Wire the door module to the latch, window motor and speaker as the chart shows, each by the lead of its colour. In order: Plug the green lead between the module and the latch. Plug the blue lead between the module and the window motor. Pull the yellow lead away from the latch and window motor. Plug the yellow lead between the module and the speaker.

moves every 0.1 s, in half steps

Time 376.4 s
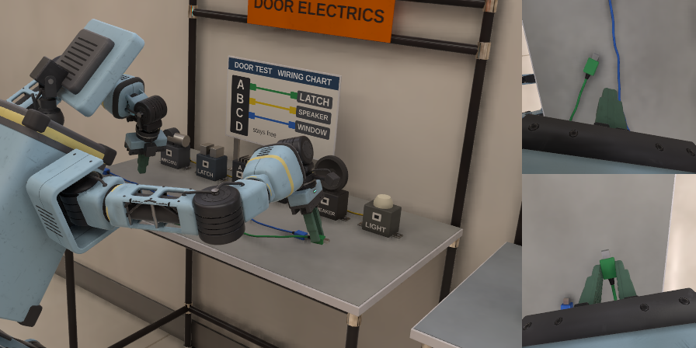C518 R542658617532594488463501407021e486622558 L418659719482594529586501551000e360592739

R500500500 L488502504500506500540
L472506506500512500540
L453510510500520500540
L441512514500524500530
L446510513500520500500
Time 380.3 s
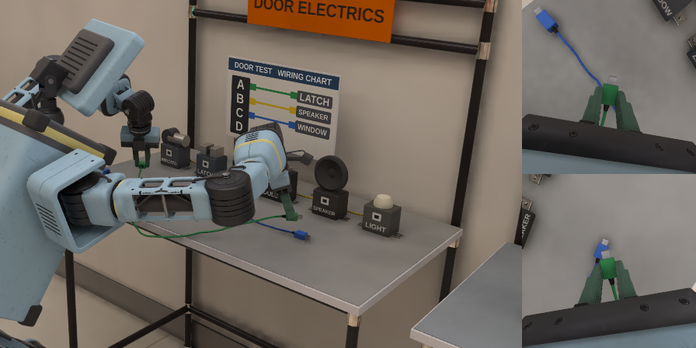C518 R526657650535594502505500400021e490619573 L417659733500594534600500501021e348594747

R460496581500470500500e508486550 L525498523500522500500
R461498582500470500500e507488552 L526498522500520500500
R462498580500470500500 L528496523500520500500
R460498581502470501500 L526496522500522500500
R460498581502468501500 L526498522501522498500
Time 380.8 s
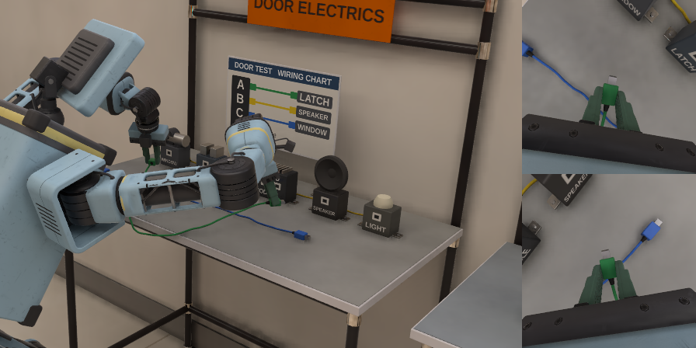C518 R515657672532594512533500406021e492615587 L424658739506594534598500481021e349596748

R460496581500468500500 L526496522501522498500
R460496581500470500500 L525496523500522500500
R460498581500470500500 L525496523500520500500
R460498581500470500500 L526498522500520500500
R460496581500470500500e489490562 L526496522500522500500
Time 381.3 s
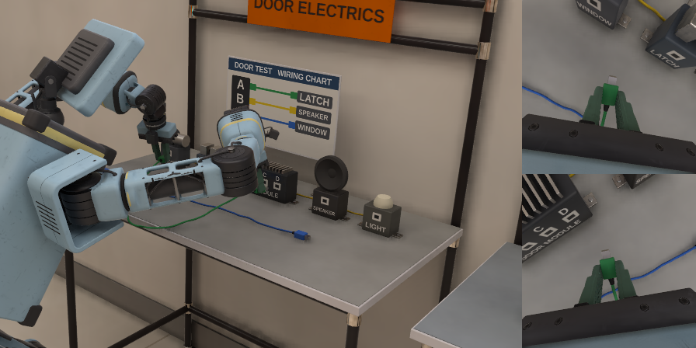C518 R504656694528594520558500419021e491614604 L431657745513594532593500462021e350599749

R460496581502470501500 L528496523500522500500
R459496578502470501500 L530498524500522500500
R461498575500470500500 L532502528500524500500
R466498568500474500500 L535502530501524498500
R474498552501482498500 L530502527501520498500
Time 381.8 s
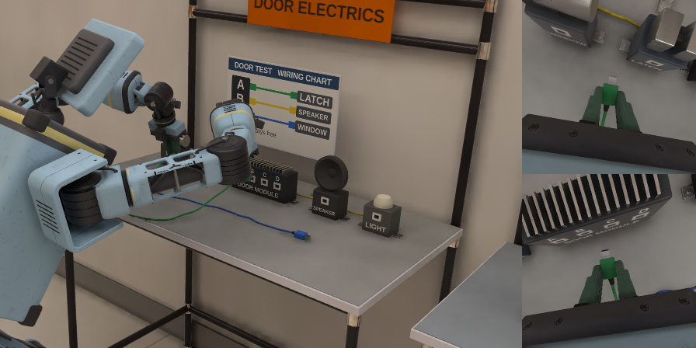C518 R494655713521594526577500437021e487614621 L440657753519594528583500444021e352602749

R483498530501488498500 L521502519500514500500
R492500512 L512500510500508500500
hold
R500500500
hold
R499500502 L501500498
